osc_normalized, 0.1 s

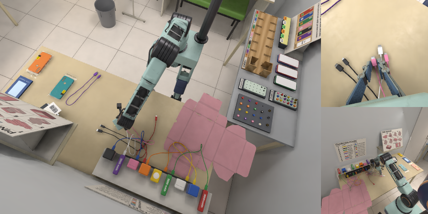R 548 -143 25, -19 -29 -94, -83 57 -1, 21. Base. Camera 819 102 1105, -38 -4 -92, -34 93 10

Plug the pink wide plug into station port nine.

[0.000, 0.000, 0.000, 0.000, 0.000, 0.000, 0.69, 0.000, 0.000, 0.000]
